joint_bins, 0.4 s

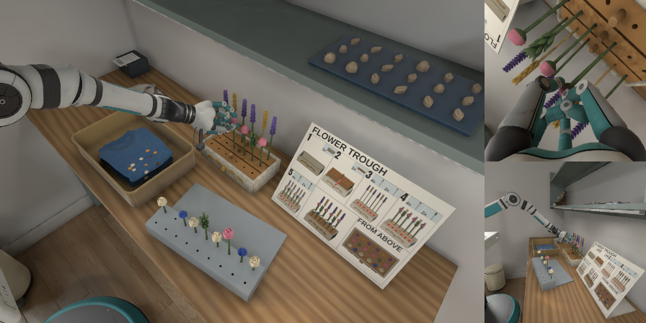R joints -12 51 82 73 -34 -140, 873 33 198, 81 -37 -45, 43 90 2, 25, tips 0 -14 148, -11 3 116, 14 20 146, -13 19 146, 21 7 90. Torso joints 702. Base. Camera 379 -506 847, 46 46 -76, 72 -69 2

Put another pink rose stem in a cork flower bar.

128 129 127 127 128 129 17 128 128 128 128 128 128 128 128 128 128 128 128 128 128 128 128 128 128 128
